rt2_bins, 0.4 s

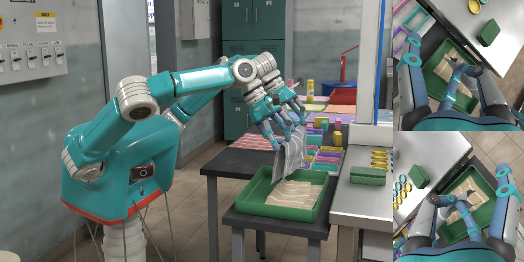R 657 -111 204, 54 5 -84, -84 -6 -54, 0, tips 0 -12 121, 79 0 120, 0 2 119, -79 0 120. L 645 98 205, 54 4 -84, 84 5 54, 0, tips 0 11 125, 79 0 120, 0 -2 126, -81 0 119. Base. Camera 964 -1200 509, -45 86 -24, 89 46 -3

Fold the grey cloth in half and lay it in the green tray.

0 128 128 128 128 128 128 254 128 128 128 128 128 128 128 128 128 128 128 128 128 128 128 128 128 128 255 128 128 128 128 128 128 128 128 128 128 128 128 128 128 127
